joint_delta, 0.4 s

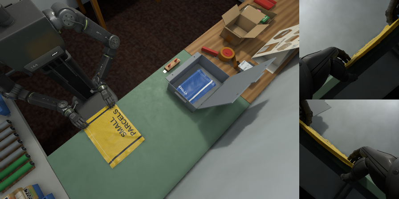R joints -20 19 -32 98 -113 -28 123, 403 -100 -10, 73 14 -67, 66 11 75, 44, tips 13 11 104, 17 68 105, 3 68 105, -10 68 102, -23 70 91. L joints 9 38 -77 98 -80 -61 117, 404 100 -12, 73 -13 -67, -66 12 -74, 45, tips 12 -12 104, 18 -70 105, 4 -70 105, -11 -69 102, -23 -69 92. Torso joints 782. Base. Camera 829 104 951, -27 23 -94, 67 75 -1

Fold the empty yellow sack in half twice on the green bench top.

R498495509505509513486479t500512500i500488500m500488500r500488500l500487500 L503501503503507504495480t500489500i500512500m500512500r500512500l500511500 B500500500
